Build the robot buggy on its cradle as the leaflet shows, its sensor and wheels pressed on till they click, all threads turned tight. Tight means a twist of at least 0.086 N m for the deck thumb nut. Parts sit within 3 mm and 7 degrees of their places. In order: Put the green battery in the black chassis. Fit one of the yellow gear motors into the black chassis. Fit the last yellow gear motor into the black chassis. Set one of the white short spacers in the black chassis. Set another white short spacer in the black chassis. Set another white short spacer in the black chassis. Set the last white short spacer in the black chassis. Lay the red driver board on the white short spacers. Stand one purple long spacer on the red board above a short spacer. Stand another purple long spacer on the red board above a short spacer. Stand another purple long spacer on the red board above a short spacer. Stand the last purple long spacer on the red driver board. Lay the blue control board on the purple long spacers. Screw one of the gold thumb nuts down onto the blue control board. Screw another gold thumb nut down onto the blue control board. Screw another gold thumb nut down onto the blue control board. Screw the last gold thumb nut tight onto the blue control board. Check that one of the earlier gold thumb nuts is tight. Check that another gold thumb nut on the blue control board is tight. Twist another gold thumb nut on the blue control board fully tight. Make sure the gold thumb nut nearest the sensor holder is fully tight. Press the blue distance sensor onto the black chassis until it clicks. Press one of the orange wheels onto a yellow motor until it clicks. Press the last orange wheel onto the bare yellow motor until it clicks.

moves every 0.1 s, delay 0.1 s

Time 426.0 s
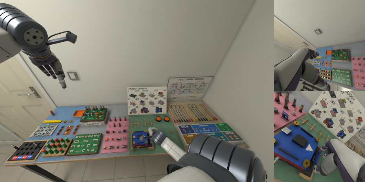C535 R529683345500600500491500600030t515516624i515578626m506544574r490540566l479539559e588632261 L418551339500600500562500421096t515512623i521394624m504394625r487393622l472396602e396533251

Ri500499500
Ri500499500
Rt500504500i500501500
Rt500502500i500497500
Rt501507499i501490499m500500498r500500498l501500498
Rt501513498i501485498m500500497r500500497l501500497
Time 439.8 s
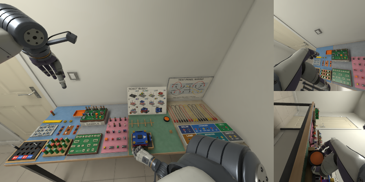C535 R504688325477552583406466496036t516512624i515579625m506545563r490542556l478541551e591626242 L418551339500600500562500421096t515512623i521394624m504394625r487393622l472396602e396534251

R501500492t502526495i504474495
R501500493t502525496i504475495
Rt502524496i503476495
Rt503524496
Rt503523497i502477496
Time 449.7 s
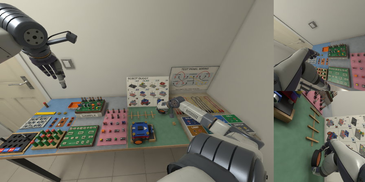C535 R552655390515595526408504538036t515511624i515579625m506544563r490542556l478542551e610599302 L418551339500600500562500421096t515512623i521394624m504394625r487393622l472396602e396533251

R470497488485490509500
R470497488484491509500
R470498488484491509500
R470498489484491509500
R470499488484490509500
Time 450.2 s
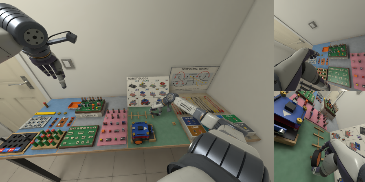C535 R536654382498600499402498522036t515511624i515579625m506545563r490543556l478542551e602601312 L418551339500600500562500421096t515512623i521394624m504394625r487393622l472396602e396533251

R470498488485491508500
R469498488485491509500
R469498489484491509500
R469499488484490509500
R469499488484490508500
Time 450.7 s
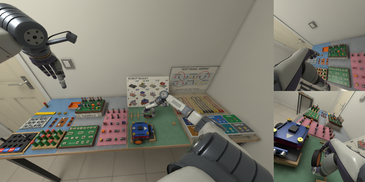C535 R520653375485594470401487507036t515511624i515579625m506545563r490543556l478542551e587608320 L418551339500600500562500421096t515512623i521394624m504394625r487393622l472396602e396533251

R469500488484490508500
R470501489485491508500
R473505490485491508500
R476509491485491508500
R481513494487492507500
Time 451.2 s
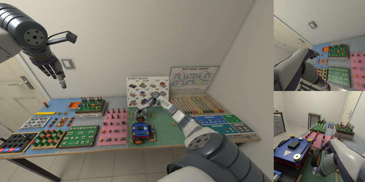C535 R505654368480579442404473496036t515511624i515579625m506545563r490543556l478542551e567613327 L418551339500600500562500421096t515512623i521394624m504394625r487393622l472396602e396533251

R488515496490494505500
R495512498494496503500
hold
R500501500
hold
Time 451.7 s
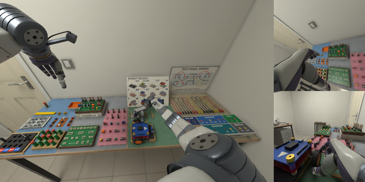C535 R501658365480570431406466492036t515511624i515579625m506545563r490543556l478542551e557613330 L418551339500600500562500421096t515512623i521394624m504394625r487393622l472396602e396533251

hold
hold
R501500499
R502499497500501501500
R502499495
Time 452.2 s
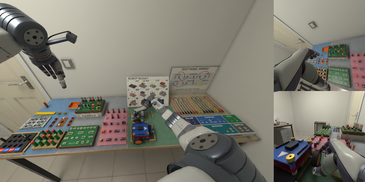C535 R501658365480570432406466492036t515511624i515579625m506545563r490543556l478542551e558614330 L418551339500600500562500421096t515512623i521394624m504394625r487393622l472396602e396533251

R501499495
R500499495
R500500496
R500500497
R500500497
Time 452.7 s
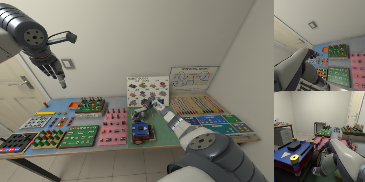C535 R501658363479570432406466493036t515511624i515579625m506545563r490543556l478542551e561615328 L418551339500600500562500421096t515512623i521394624m504394625r487393622l472396602e396533251

hold
R500500498
R500500500
hold
hold
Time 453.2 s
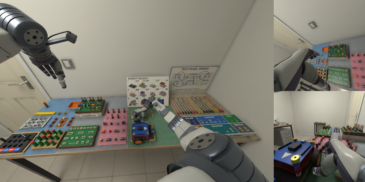C535 R501658363479570432406465493036t515511624i515579625m506545563r490543556l478542551e561615327 L418551339500600500562500421096t515512623i521394624m504394625r487393622l472396602e396533251

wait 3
R499500500
R498501502499499499500
R498501503
hold
hold
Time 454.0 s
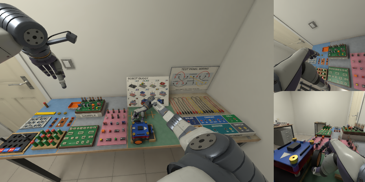C535 R501658363481570431406466492036t515511624i515579625m506545563r490543556l478542551e559615329 L418551339500600500562500421096t515512623i521394624m504394625r487393622l472396602e396533251

R501500499
R501500497
R500500497
R500499497
hold
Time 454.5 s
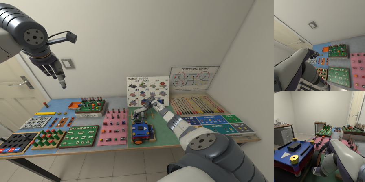C535 R501658363481570431406466492036t515511624i515579625m506545563r490543556l478542551e560615328 L418551339500600500562500421096t515512623i521394624m504394625r487393622l472396602e396533251

R500500498
R500500498
R500500498
R500500499
hold
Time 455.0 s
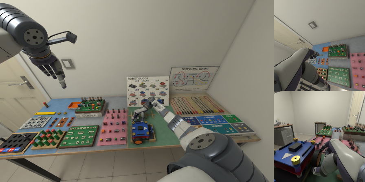C535 R501658361481570431406466492036t515511624i515579625m506545563r490543556l478542551e561616327 L418551339500600500562500421096t515512623i521394624m504394625r487393622l472396602e396533251

hold
R500500497t503526496i502474494
R500500494t505541490i505461487m500500501r500500501l500500501
R501500493t505547486i507455483
R501501491t506548485i505454482
R501500488t508547485r500500499l500500499
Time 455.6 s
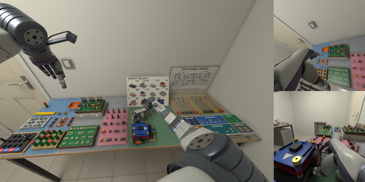C536 R501658360480570431406466493035t513512624i516578625m506545563r490543557l478542552e563617325 L418551339500600500562500421096t515512623i521394624m504394625r487393622l472396602e396533251

R500501487m500500499
R500501486t508545485
R499502485
R499502484
hold
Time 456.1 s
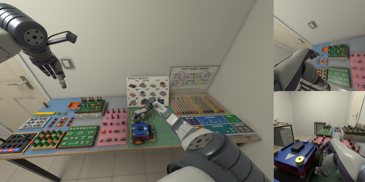C536 R501658358479570432406466494034t508514623i513580625m506545563r490543556l478542551e566617323 L418551339500600500562500421096t515512623i521394624m504394625r487393622l472396602e396533250

hold
hold
R498502491
R498502495t510537490i507458487
R497501499t509532493i506462490
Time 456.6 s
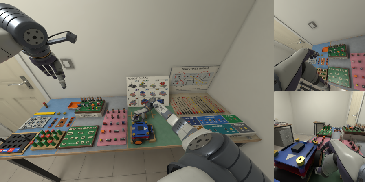C536 R501658359479570431406466494033t509515623i514580625m506545563r490543556l478542551e565617324 L418551339500600500562500421096t515512623i521394624m504394625r487393622l472396602e396533250

R498501502t507529494i504466492
R498500504t506526496i504470494
R499500506t504526496i504473495
Rt502525496i503475495
R500500503t501524496i502477495
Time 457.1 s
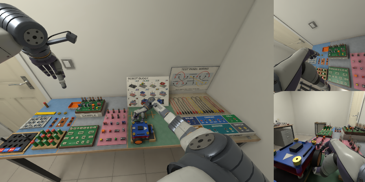C535 R501658362480569431406466493036t513511624i516578625m506545563r490543556l478542551e561616327 L418551339500600500562500421096t515512623i521394624m504394625r487393622l472396602e396533251

Ri502478496
Rt499523497
Ri502478496
Rt499522497i502479496
hold
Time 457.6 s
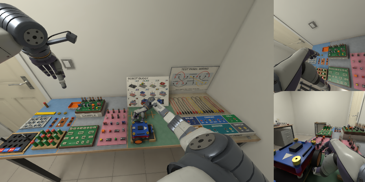C535 R501658362480569431406466493036t514511624i515578625m506545563r490543556l478542551e561616327 L418551339500600500562500421096t515512623i521394624m504394625r487393622l472396602e396533251

hold
R500500499t498523496
R501500496t498517498i501484498
R501500496t500506500i501495500
Rt501498500i500501500
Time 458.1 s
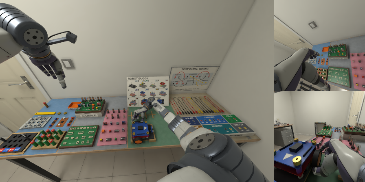C535 R501658361480570431406466493036t512511624i515579625m506545563r490543556l478542551e562616326 L418551339500600500562500421096t515512623i521394624m504394625r487393622l472396602e396533251

Rt502496500i501502500
Rt501495500i500504500
Rt502493500i500508500m500499505r500498504l501498504
Rt502497500m500499506r500499504l501499503
Ri500504500m500500506r500498507l501498506
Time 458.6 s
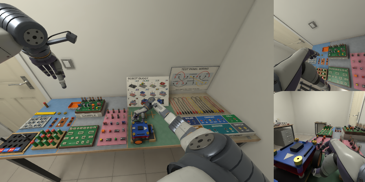C535 R501658360481570431406466492046t514504624i515587626m506544565r490542558l478540553e562617326 L418551339500600500562500421096t515512623i521394624m504394625r487393622l472396602e396533251

R500499501t501501500m500500506
R502493507t500501500m500500505r500500504l500500503
R504484514t500495500i500506500m500499504r500500502l500500502
R505473518r500500502
R504464517m500500501
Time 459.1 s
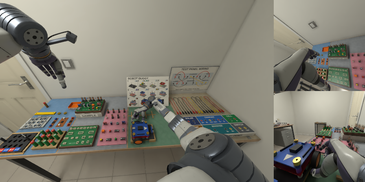C535 R502654364481570431406466492051t515502624i515592626m506543574r490541564l478539558e561614329 L418551339500600500562500421096t515512623i521394624m504394625r487393622l472396602e396533251

R504457516i500501500r500500502l501500501
R503455514r500500501
R503456513
R503460512
R502469510
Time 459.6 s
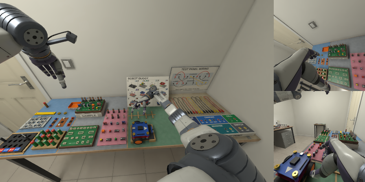C535 R504632372481570431406466492055t515500624i515595626m506544574r490540566l479539559e562606335 L418551339500600500562500421096t515512623i521394624m504394625r487393622l472396602e396533251

R501481507
R501492503
hold
R500500500
hold
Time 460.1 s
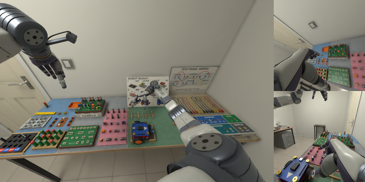C535 R504625374481570431406466492055t515500624i515595626m506544574r490540566l479539559e562604336 L418551339500600500562500421096t515512623i521394624m504394625r487393622l472396602e396533251

hold
hold
hold
hold
hold
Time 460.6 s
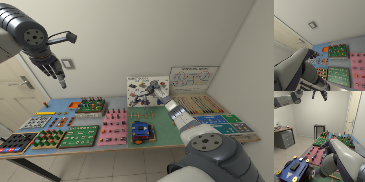C535 R504625374481570431406466492055t515500624i515595626m506544574r490540566l479539559e562604336 L418551339500600500562500421096t515512623i521394624m504394625r487393622l472396602e396533251

hold
hold
hold
hold
hold
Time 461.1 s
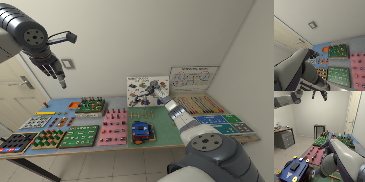C535 R504625374481570431406466492055t515500624i515595626m506544574r490540566l479539559e562604336 L418551339500600500562500421096t515512623i521394624m504394625r487393622l472396602e396533251

done
